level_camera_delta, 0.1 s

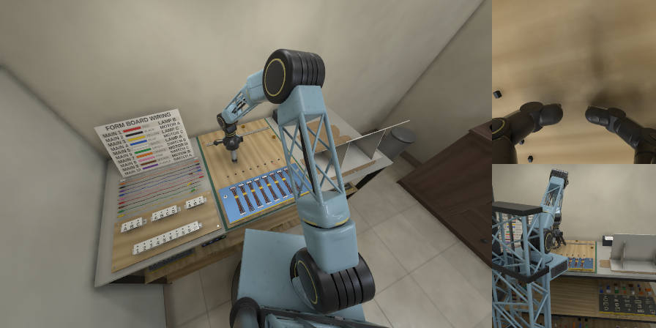R -70 802 642, 8 99 -9, -12 10 99, 27, tips 0 -26 158, 30 125 157, 0 24 160, -30 123 158. Base. Head 7 54. Camera 827, 0 81 59, 100 0 0

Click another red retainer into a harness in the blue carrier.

R511500494500500500501t500499501i500500500m500500500r500502499 B500500500
